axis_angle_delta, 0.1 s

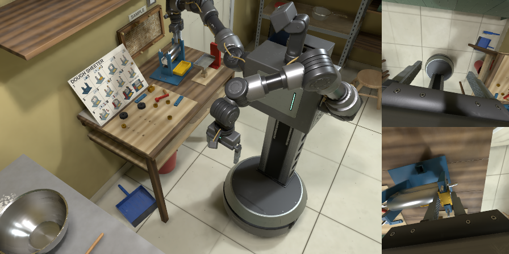R -122 -849 181, 0 0 -100, -97 -25 0, 29. L 528 7 329, 0 0 -100, 0 -100 0, 110. Base. Camera 1096 407 1213, -49 -48 -73, -66 75 -5

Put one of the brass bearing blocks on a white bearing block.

right position: 0.0 0.1 0.1; rotation: 0.03 -0.68 0.74 0.2; gripper: 3.7
left position: 0.0 0.0 0.0
base: 0.0 0.0 0.0
